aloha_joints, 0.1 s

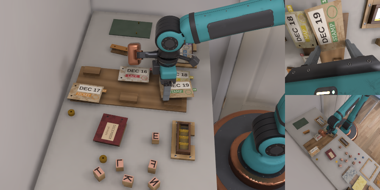R joints 21 -15 124 0 70 -8, 461 -151 59, 0 0 -100, 22 98 0, 75. Camera 795 606 906, -22 -64 -73, -95 30 2
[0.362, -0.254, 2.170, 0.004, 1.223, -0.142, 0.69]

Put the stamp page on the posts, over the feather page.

[0.508, -0.286, 2.170, 0.003, 1.259, -0.698, 0.60]
